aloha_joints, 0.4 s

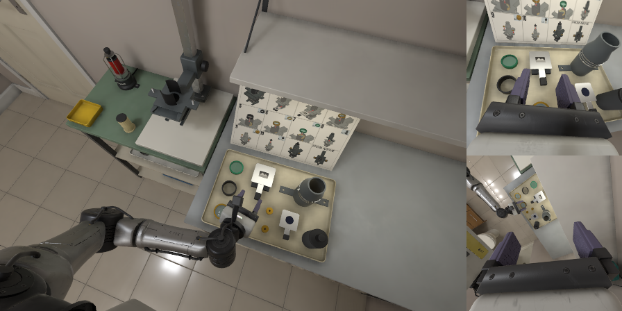R joints 125 6 -92 57 -59 100 -21, 554 18 711, 6 15 -99, 97 -23 2, 94. L joints 12 26 -73 118 -43 -75 -104, 368 39 144, 90 -10 -42, -10 -99 1, 48. Torso joints 631. Base. Head 24 66. Camera 214 24 817, 37 17 -91, 41 -91 0
[0.212, 0.448, -1.271, 2.065, -0.746, -1.306, -1.824, 0.51, 2.175, 0.104, -1.614, 0.999, -1.021, 1.743, -0.359, 1.00, 0.631, 0.000, 0.000, 0.000, 0.420, 1.152]

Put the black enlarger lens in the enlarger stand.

[0.160, 0.170, -1.323, 1.836, -0.859, -1.448, -1.784, 0.51, 2.174, 0.105, -1.614, 1.001, -1.021, 1.742, -0.358, 1.00, 0.631, 0.000, 0.000, 0.000, 0.420, 1.152]
